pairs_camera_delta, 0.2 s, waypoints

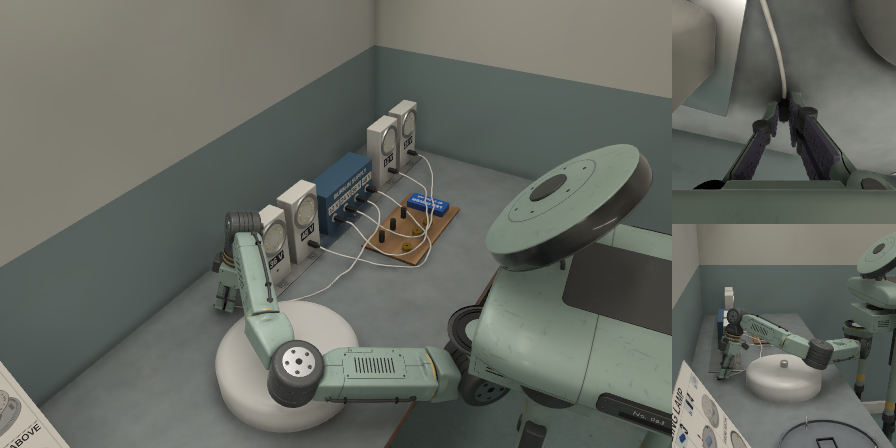R -268 189 1350, -26 75 61, -14 60 -79, 13. Base. Camera 976, -4 -80 -60

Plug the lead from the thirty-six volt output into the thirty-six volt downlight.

position x=+1 y=-22 z=-22 rotation rx=+0.0 ry=+0.4 rz=+0.3 grip=-13 | base forward=+0 left=+0 turn_left=+0.0
